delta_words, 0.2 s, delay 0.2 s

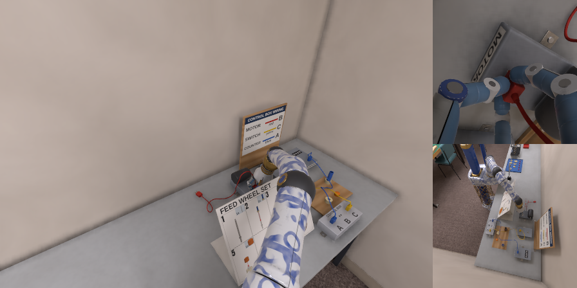R 196 775 735, -20 96 17, -53 -26 81, 10, tips 0 -3 141, 16 5 145, -17 6 144. Base. Head -33 35. Camera 1623, 0 57 82, 100 0 0

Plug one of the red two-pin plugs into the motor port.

R down 10 near 1 tipaway 0 close 4t500511493i472488481m527489482 B500500500
